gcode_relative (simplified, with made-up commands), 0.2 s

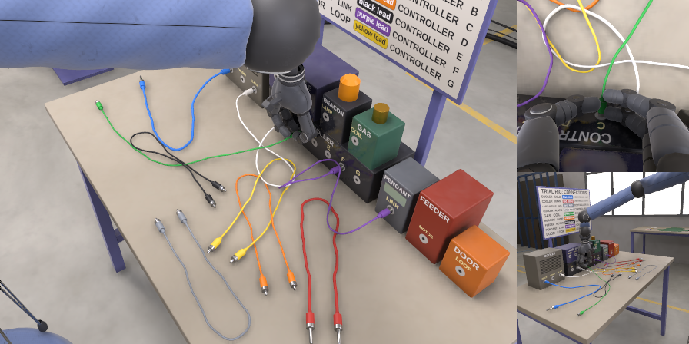R 878 -347 44, 9 -2 -100, 21 98 0, 3, tips 0 -15 159, 15 9 160, -15 13 161. Base. Camera 94 -925 874, 53 47 -70, 66 -75 0

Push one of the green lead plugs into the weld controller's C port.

G91 G1 X-3.4 Y1.2 Z-0.5 A0.0 B0.0 C0.0 S2.9
M100 (thumb) 0.0 -14.2 6.4
M100 (index) 0.0 14.4 4.0
M100 (middle) 0.0 13.5 3.3
